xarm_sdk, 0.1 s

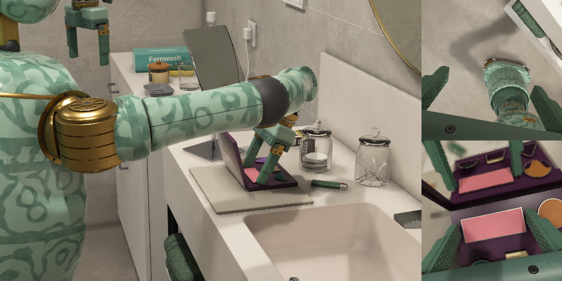R 567 -183 33, -37 23 -90, 51 86 0, 87. L 453 247 243, 0 0 -100, 0 -100 0, 110. Base. Camera -527 -1088 603, 68 65 -33, 69 -73 0
right.set_servo_cartesian([567.0, -182.9, 33.2, 179.9, -26.0, 149.1])
right.set_gripper_position(674)
left.set_servo_cartesian([452.5, 247.3, 243.0, -180.0, 0.1, 0.0])
left.set_gripper_position(850)
base.move(0.0, 0.0, 0.0)

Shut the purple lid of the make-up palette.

right.set_servo_cartesian([567.6, -182.9, 37.1, 179.9, -25.9, 149.1])
right.set_gripper_position(743)
left.set_servo_cartesian([452.6, 247.3, 243.1, -180.0, 0.0, 0.0])
base.move(0.0, 0.1, 0.0)
